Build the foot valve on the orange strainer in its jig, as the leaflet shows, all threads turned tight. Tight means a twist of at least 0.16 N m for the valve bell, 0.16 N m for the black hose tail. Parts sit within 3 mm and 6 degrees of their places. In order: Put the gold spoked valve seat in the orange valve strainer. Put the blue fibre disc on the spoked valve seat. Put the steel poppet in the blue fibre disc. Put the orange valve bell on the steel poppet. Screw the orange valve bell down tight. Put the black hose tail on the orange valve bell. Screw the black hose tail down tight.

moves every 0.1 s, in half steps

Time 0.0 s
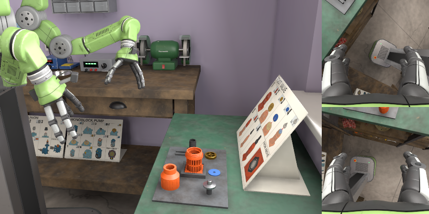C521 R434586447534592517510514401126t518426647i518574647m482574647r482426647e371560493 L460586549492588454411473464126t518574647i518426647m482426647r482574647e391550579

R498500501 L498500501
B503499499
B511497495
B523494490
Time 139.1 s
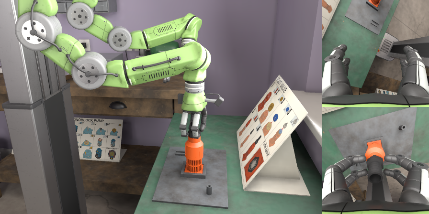C521 R524608467500600500474500403036t518474631i518526631m482526630r482474630e448550461 L522586545484588456406473479126t518574647i518426647m482426647r482574647e456540558

R497498500500394500500
R499498498500432500500
hold
hold
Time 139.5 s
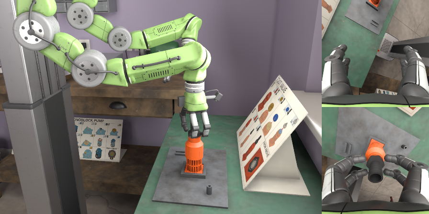C521 R524608467500600499525499403036t518474631i518526631m482526630r482474630e448549461 L521586545484588456406473479126t518574647i518426647m482426647r482574647e456540558

hold
Rt500506500i500494500m500495500r500505500
R498500501500502500500t500511500i500489500m500489500r500510500
R497500500500504500500t500502499i500496498m500497499r500503499
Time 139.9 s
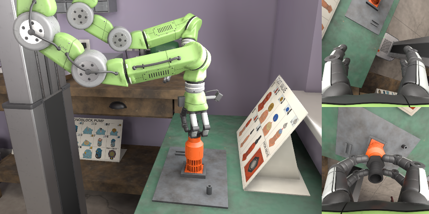C521 R524608467500600499524500403022t518481631i518520631m482520630r482480630e448549461 L522586545484588456406473479126t518574647i518426647m482426647r482574647e456540558

Rt500498500i500499500m500499500r500501500
R499498498500502500500t500495500i500499500m500497500r500504500
R500498500500512500500t500500499i500495499m500495499r500505499
R497500500500552500500t500506497i500489495m500489496r500510496
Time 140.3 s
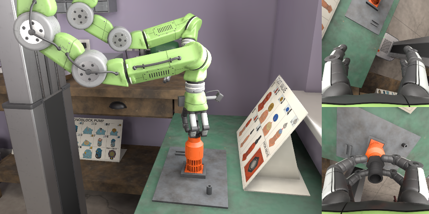C521 R524608467500600500514500401023t518478630i518518630m482518630r482483630e448549461 L521586545484588456406473479126t518574647i518426647m482426647r482574647e456540558

R497500500500594497500t500506500i500497500m500501500r500499500
R499500498500612497500t500502502i500501501m500501501r500499501
R500498500500616500500t500503500i500495498m500495499r500505499
R497500500500618500500t500506497i500489494m500488495r500511495
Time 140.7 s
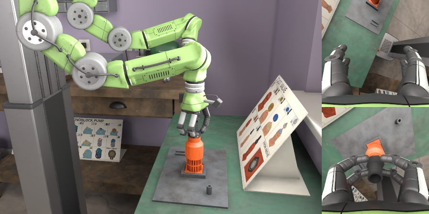C521 R524608467500600500435500424020t518481631i518517630m482518630r482483630e448551460 L521586545484588456406473479126t518574647i518426647m482426647r482574647e456540558

R497500500500616500500t500509495i500485492m500484492r500515493
R499500498500616500500r500515492
R499500498500616500500
R499500498499618498500
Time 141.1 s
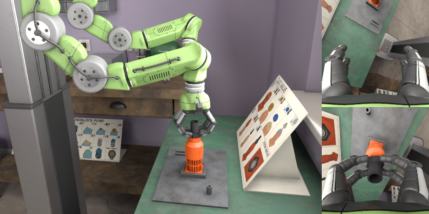C521 R525608467500600500400500502020t519481631i518517630m482518630r482483630e448553460 L522586545484588456406473479126t518574647i518426647m482426647r482574647e456540558

R497500500500618500500
R497500500500618500500
R499500498500618500500
R499500498500616500500
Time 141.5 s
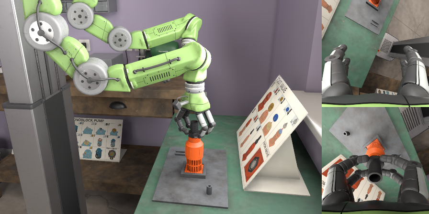C521 R525608467500600500439500579020t519481631i518517630m482518630r482482630e448555461 L522586545484588456406473479126t518574647i518426647m482426647r482574647e456540558

R497500500500616500500
R497500500500616500500
R497500500500612500500
R499500498500586500500
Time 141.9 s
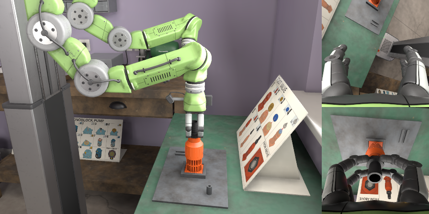C521 R525608467500600500518500598020t519481631i518517630m482518630r482482630e448556461 L522586545484588456406473479126t518574647i518426647m482426647r482574647e456540558

R496500498500556500500
R496500498499544498500
R497500500499540498500
R497500500500528500500
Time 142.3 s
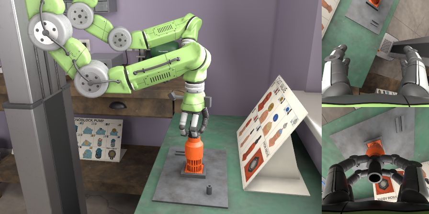C521 R525608467500600499549501587020t519481631i518517630m482518630r482483630e448557461 L522586545484588456406473479126t518574647i518426647m482426647r482574647e456540558

R499500498502520499500
R499500498502516499500t500509494i500486493r500514493
R496500498500514500500
R496500498500514500500
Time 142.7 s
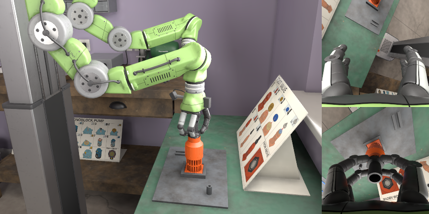C521 R525608467500600500558500582020t519481630i518517630m482518630r482483630e448557461 L522586545484588456406473479126t518574647i518426647m482426647r482574647e456540558

R497500500500516500500
R497500500500516500500
R497500500500516500500
R497500500500516500500
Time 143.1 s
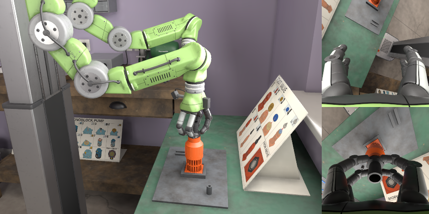C521 R525608467500600500567500575020t519481630i518517630m482518630r482483630e448557461 L522586545484588456406473479126t518574647i518426647m482426647r482574647e456540558

R497500500500516500500
R496500498500516500500
R496500498500516500500
R496500498500514500500
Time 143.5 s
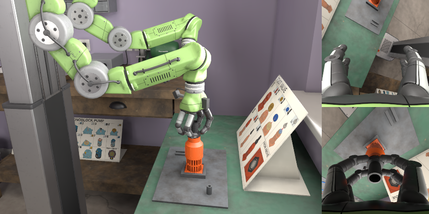C521 R525608467500600500573500568020t519480630i518516630m482519631r482483630e448558461 L522586545484588456406473479126t518574647i518426647m482426647r482574647e456540558

R497498500500500500500
hold
hold
hold
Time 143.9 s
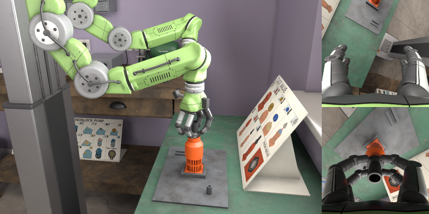C521 R525608467500600500572500569020t519480630i518516630m482518631r482483631e448558461 L522586545484588456406473479126t518574647i518426647m482426647r482574647e456540558

hold
Rt500509495i500488494m500486493r500513494
Rt500504497i500494497m500493497r500506497
R499500498500502500500t500499500i500500501m500500501r500500501
Ri500501500m500501500r500499500
R497500500500502500500t500498500i500502500m500502500r500498500
R497492500t500497500i500503500m500502500r500497500
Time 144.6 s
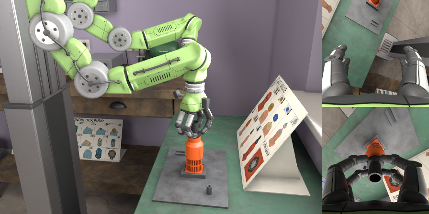C521 R525608467500600499573500569022t519479631i518517631m482520631r482482631e448558461 L521586545484588456406473479126t518574647i518426647m482426647r482574647e456540558

R496462498501502494500t500496500i500505500m500504500r500495500
R494426499503502490500t500492500i500511500m500510499r500490500
R480406497502500483500t500489503i500515503m500514503r500486503
R460406493502500476500t500487509i500518511m500517511r500483511
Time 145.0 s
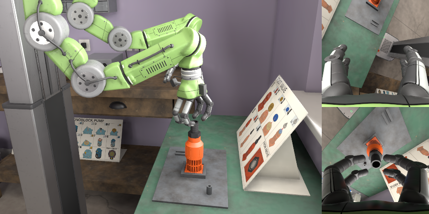C521 R523595467508600501573493568040t519471631i518527631m482529631r482473632e445557460 L522586545484588456406473479126t518574647i518426647m482426647r482574647e456540558

R425434487501500469500t500490510r500487510
R398462482502500463500
R398476482503500465500t499498503i500502502m500501502r500498502
R416482486503500470500t499497502
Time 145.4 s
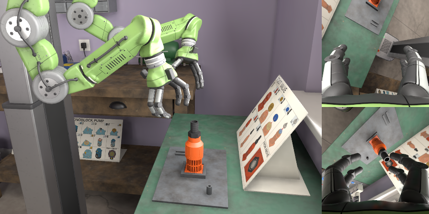C521 R505584464534594502569474568063t519461641i518540642m482541642r482460641e416560458 L521586545484588456406473479126t518574647i518426647m482426647r482574647e456540558

R454492492502500483500t500500501
R486498498501500494500t500501499
Rt500502499
Rt500499500
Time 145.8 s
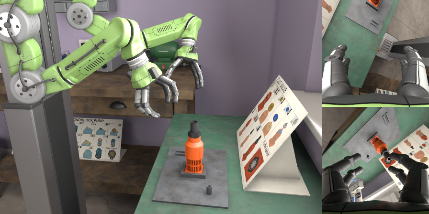C521 R500583463541591503566468568063t518461641i518540642m482541642r482460642e405559457 L521586545484588456406473479126t518574647i518426647m482426647r482574647e456540558

hold
hold
hold
R496498501
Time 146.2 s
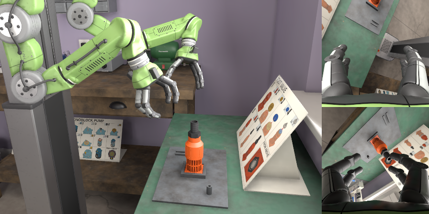C521 R500583463541591503566468568065t518459642i518540642m482541642r482460642e405559457 L521586545484588456406473479126t518574647i518426647m482426647r482574647e456540558

hold
hold
hold
hold
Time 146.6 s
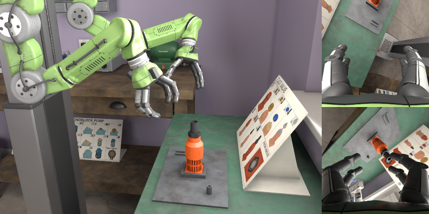C521 R500583463541591503566468568065t518459642i518540642m482541642r482460642e405559457 L522586545484588456406473479126t518574647i518426647m482426647r482574647e456540558

hold
hold
hold
hold
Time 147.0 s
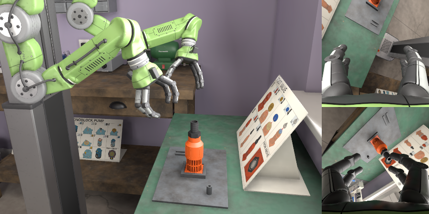C521 R500583463541591503566468568065t518459642i518540642m482541642r482460642e405559457 L521586545484588456406473479126t518574647i518426647m482426647r482574647e456540558

hold
hold
hold
hold
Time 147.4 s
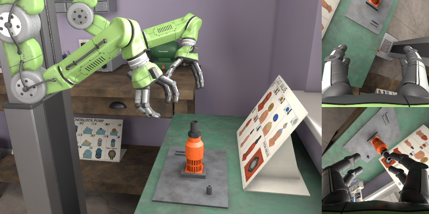C521 R500583463541591503566468568065t518459642i518540642m482541642r482460642e405559457 L521586545484588456406473479126t518574647i518426647m482426647r482574647e456540558

done
